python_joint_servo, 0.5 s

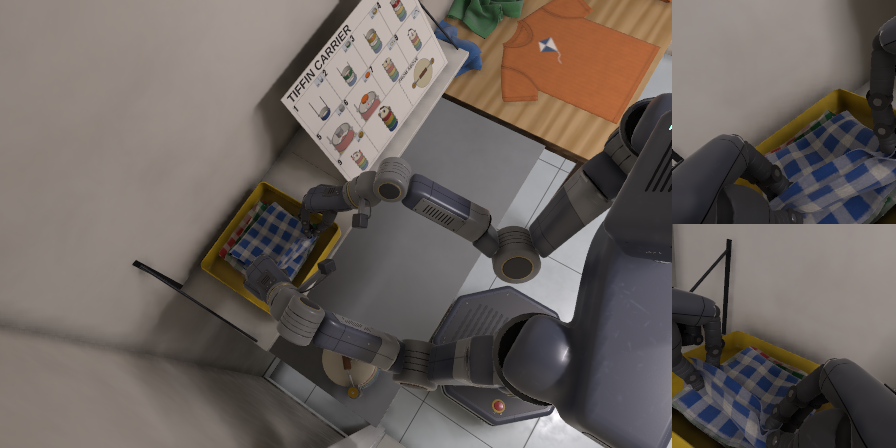R joints -63 52 47 79 -13 -63 4, 566 176 452, 11 50 -86, 95 20 23, 0, tips 16 41 125, 24 51 125, 7 51 126, -10 43 56, -22 42 51. L joints 28 37 -8 95 31 -85 -15, 583 295 447, 22 -15 -96, -96 11 -24, 0, tips 16 -38 126, 24 -50 126, 9 -51 127, -10 -43 56, -22 -41 51. Torso joints 835. Base. Camera 206 372 1484, 29 -21 -93, -82 -56 -13
right.servo_j([-1.091, 0.909, 0.823, 1.381, -0.227, -1.101, 0.069])
right.gripper.move(0.000)
right.move_thumb(0.016, 0.041, 0.125)
right.move_index(0.024, 0.051, 0.125)
right.move_middle(0.007, 0.051, 0.126)
right.move_ring(-0.010, 0.043, 0.056)
right.move_little(-0.022, 0.042, 0.051)
left.servo_j([0.489, 0.648, -0.132, 1.658, 0.536, -1.490, -0.253])
left.gripper.move(0.000)
left.move_thumb(0.016, -0.038, 0.126)
left.move_index(0.024, -0.050, 0.126)
left.move_middle(0.009, -0.051, 0.127)
left.move_ring(-0.010, -0.043, 0.056)
left.move_little(-0.022, -0.041, 0.051)
torso.move(0.835)
base.move(0.000, 0.000, 0.000)

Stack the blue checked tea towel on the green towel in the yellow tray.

right.servo_j([-1.110, 0.874, 0.833, 1.397, -0.215, -1.091, 0.078])
right.move_thumb(0.018, 0.063, 0.116)
right.move_index(0.021, 0.041, 0.122)
right.move_middle(0.005, 0.040, 0.121)
right.move_ring(-0.010, 0.044, 0.056)
right.move_little(-0.021, 0.042, 0.051)
left.servo_j([0.495, 0.616, -0.133, 1.667, 0.534, -1.486, -0.265])
left.move_thumb(0.017, -0.064, 0.116)
left.move_index(0.021, -0.039, 0.121)
left.move_middle(0.005, -0.038, 0.120)
left.move_little(-0.021, -0.041, 0.051)
